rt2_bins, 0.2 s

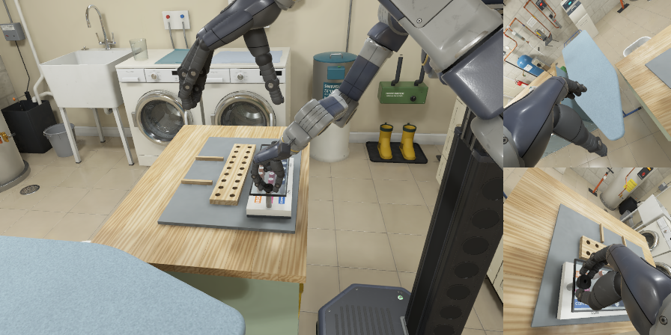R 416 46 113, 0 0 -100, 93 -35 0, 24, tips 16 25 124, 25 64 125, 6 65 125, -10 43 56, -22 42 51. L 420 362 471, 0 0 -100, -100 0 0, 96, tips 15 12 123, 21 -106 124, 4 -106 125, -13 -107 122, -28 -104 102. Base. Camera 321 816 627, 15 -85 -50, -99 -15 -5

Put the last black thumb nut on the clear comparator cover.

0 128 128 128 128 129 180 162 128 125 128 128 134 128 128 132 128 128 127 130 128 127 130 128 128 128 128 128 128 0 128 128 128 128 128 128 128 128 128 128 128 128 128 128 128 128 128 128
